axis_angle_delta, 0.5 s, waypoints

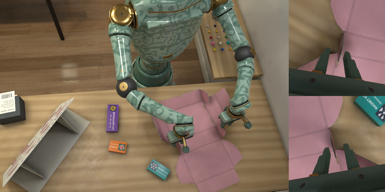R 618 -133 92, 15 0 -99, 2 -100 0, 31. L 610 136 92, 15 0 -99, 2 -100 1, 31. Base. Camera 815 -451 1243, -38 20 -91, 33 94 7

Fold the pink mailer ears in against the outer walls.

right position: 0.0 1.3 -4.4; rotation: -0.55 -0.83 0.09 1.2; gripper: 3.0
left position: 0.1 -1.4 -4.4; rotation: 0.44 -0.88 0.18 0.8; gripper: 3.0
base: 0.0 0.0 0.0
